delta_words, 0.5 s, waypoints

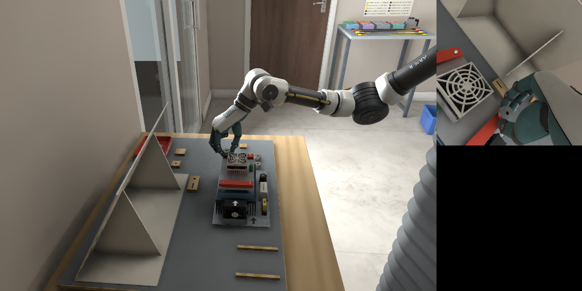R 14 513 817, 0 100 0, -96 0 -29, 15, tips 14 32 124, 24 61 125, 7 63 125, -9 40 61, -21 40 56. Base. Camera 1466, -1 52 85, 100 2 0

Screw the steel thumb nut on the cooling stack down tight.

R left 1 near 1 cw 59 close 15t503512497i499494498m500494498r500501497l500500497 B500500500
